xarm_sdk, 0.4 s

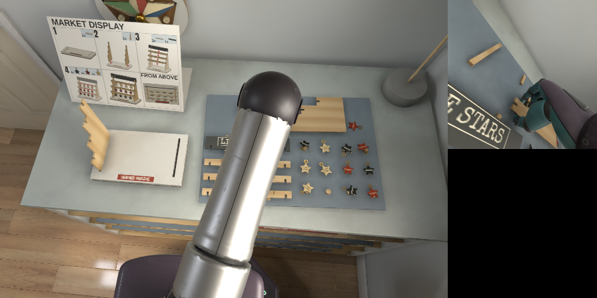R 618 -167 24, 5 -31 -95, 100 5 4, 16, tips 15 24 125, 15 66 126, 7 43 74, -10 40 66, -21 39 59. Base. Camera 122 -53 988, 38 7 -92, 9 -100 -4
arm.set_servo_cartesian([617.7, -167.3, 24.5, 177.7, 18.1, 92.4])
arm.set_gripper_position(139)
arm.move_thumb(14.6, 23.8, 124.8)
arm.move_index(15.2, 65.9, 125.9)
arm.move_middle(6.6, 43.2, 73.8)
arm.move_ring(-9.7, 40.3, 65.9)
arm.move_little(-21.5, 38.5, 59.2)
base.move(0.0, 0.0, 0.0)

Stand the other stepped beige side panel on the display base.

arm.set_servo_cartesian([617.5, -168.3, 30.5, 177.7, 18.1, 92.3])
arm.set_gripper_position(5)
arm.move_thumb(15.7, 36.6, 121.6)
arm.move_index(16.2, 54.0, 122.5)
arm.move_middle(6.7, 43.3, 69.0)
arm.move_ring(-9.7, 40.3, 61.1)
arm.move_little(-20.4, 40.3, 54.9)
base.move(-0.1, -0.3, 0.0)
